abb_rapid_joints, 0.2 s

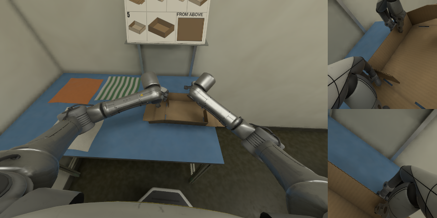R joints 42 26 -42 91 17 -78 52, 736 -134 848, 4 0 -100, 100 0 4, 0, tips 17 41 134, 27 54 135, 7 55 136, -11 56 131. L joints 48 32 -55 104 38 -78 44, 645 62 847, -13 6 -99, -90 42 14, 29, tips 15 -19 122, 16 -81 124, 7 -47 81, -11 -43 71. Torso joints 720. Base. Head 5 50. Camera 132 7 1414, 64 6 -77, 9 -100 0
T_ROB_R: MoveAbsJ [41.7,25.8,-42.2,91.3,17.1,-77.6,51.9], vmax, fine, tool0;
T_ROB_R: g_MoveTo 0.0;
T_ROB_R: Set_thumb [17.1,41.3,133.8];
T_ROB_R: Set_index [27.2,53.9,135.3];
T_ROB_R: Set_middle [6.7,54.6,135.6];
T_ROB_R: Set_ring [-11.1,55.6,130.8];
T_ROB_L: MoveAbsJ [47.7,32.4,-55.2,103.7,38.0,-78.0,44.4], vmax, fine, tool0;
T_ROB_L: g_MoveTo 28.5;
T_ROB_L: Set_thumb [14.6,-19.4,122.4];
T_ROB_L: Set_index [16.4,-81.2,123.9];
T_ROB_L: Set_middle [6.8,-47.1,80.6];
T_ROB_L: Set_ring [-11.0,-43.0,71.4];
Set_torso [720.0];
Set_base [0.0,0.0,0.0];
Set_head [4.9,49.9];

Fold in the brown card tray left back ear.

T_ROB_R: MoveAbsJ [41.5,25.7,-42.4,90.9,16.9,-77.3,51.9], vmax, fine, tool0;
T_ROB_R: Set_thumb [21.1,74.3,117.8];
T_ROB_R: Set_index [20.5,36.7,126.8];
T_ROB_R: Set_middle [5.4,43.6,129.6];
T_ROB_R: Set_ring [-11.0,49.4,127.9];
T_ROB_L: MoveAbsJ [48.7,30.2,-55.9,102.5,37.4,-78.7,45.2], vmax, fine, tool0;
T_ROB_L: Set_thumb [14.5,-19.9,122.4];
T_ROB_L: Set_index [16.4,-80.8,123.6];
T_ROB_L: Set_middle [7.5,-47.1,80.1];
Set_base [-0.2,0.0,0.0];
